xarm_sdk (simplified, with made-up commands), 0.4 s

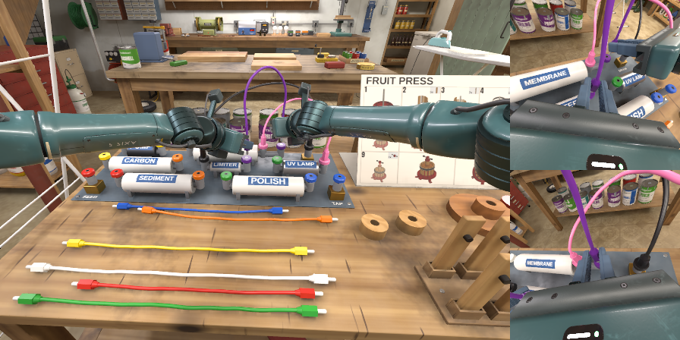R 759 -56 117, 84 22 -50, 25 -97 -1, 16. L 679 48 116, 70 -49 -51, -57 -82 1, 16. Base. Head 2 33. Camera 119 3 403, 84 3 -55, 3 -100 0
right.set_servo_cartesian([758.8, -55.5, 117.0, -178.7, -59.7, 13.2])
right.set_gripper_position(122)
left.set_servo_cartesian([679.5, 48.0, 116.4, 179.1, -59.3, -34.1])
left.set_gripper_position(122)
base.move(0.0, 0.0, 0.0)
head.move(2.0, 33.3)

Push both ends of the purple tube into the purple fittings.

right.set_servo_cartesian([764.8, -57.3, 114.0, -178.9, -59.8, 13.3])
right.set_gripper_position(0)
left.set_servo_cartesian([685.5, 48.2, 113.3, 179.3, -59.4, -34.2])
left.set_gripper_position(0)
